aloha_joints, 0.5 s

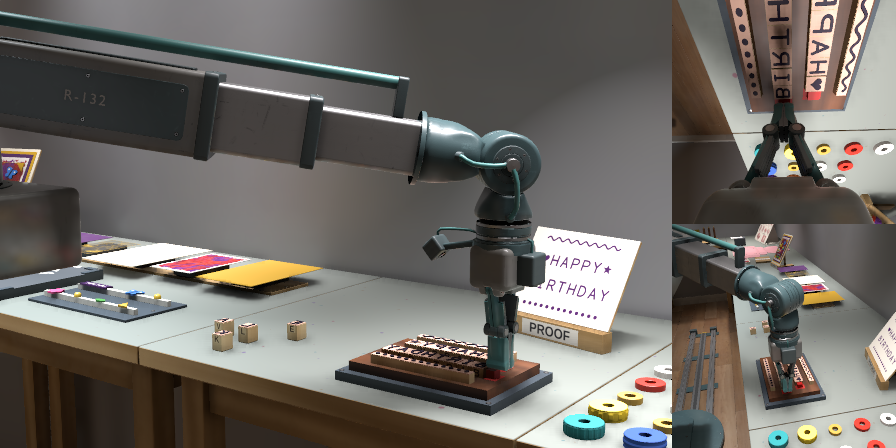R joints 50 81 94 94 0 -81 -141, 461 -491 51, 0 0 -100, 100 1 0, 0. Torso joints 694. Base. Camera -537 -1039 381, 77 61 -15, 62 -78 0
[0.873, 1.408, 0.094, 0.094, -0.001, -1.410, -2.455, 0.00, 0.694, 0.000, 0.000, 0.000]

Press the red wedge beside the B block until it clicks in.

[0.951, 1.529, 0.060, 0.060, -0.001, -1.531, -2.532, 0.42, 0.695, 0.000, 0.000, 0.000]
